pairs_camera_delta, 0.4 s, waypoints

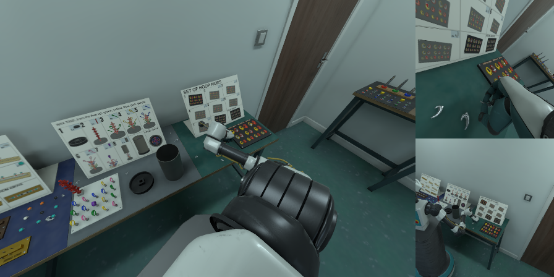R 88 29 822, 0 68 73, 58 -59 56, 0, tips 17 36 106, 19 54 108, 7 44 68, -10 41 60, -22 40 54. Base. Head -48 47. Camera 664, 0 -68 -74

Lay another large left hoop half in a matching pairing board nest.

position x=+40 y=-63 z=+48 rotation rx=+0.1 ry=+12.1 rz=+12.8 grip=+1 thumb thumb_x=+0 thumb_y=+2 thumb_z=-1 index index_x=+1 index_y=-3 index_z=-1 middle middle_x=+0 middle_y=+0 middle_z=+0 ring ring_x=+0 ring_y=+1 ring_z=-1 little little_x=+0 little_y=+0 little_z=+0 | base forward=+0 left=+0 turn_left=+0.0
